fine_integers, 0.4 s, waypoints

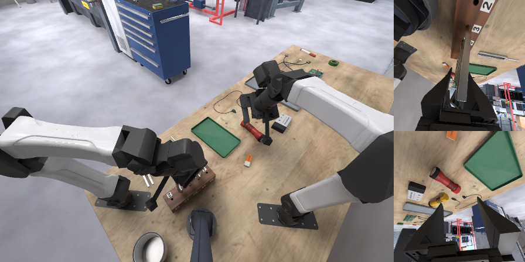R 357 -181 976, 47 7 -88, -21 98 -4, 75. L 120 53 958, 41 -43 -81, 72 70 -1, 32. Camera -85 7 1459, 61 6 -79, 9 -100 0
35717,-18103,97565,-2891,26361,200,7500,12000,5272,95751,9847,23469,-3342,3168

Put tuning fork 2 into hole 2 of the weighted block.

35739,-18087,97587,-2886,26343,202,7500,12014,5221,98420,9807,23492,-3340,3168
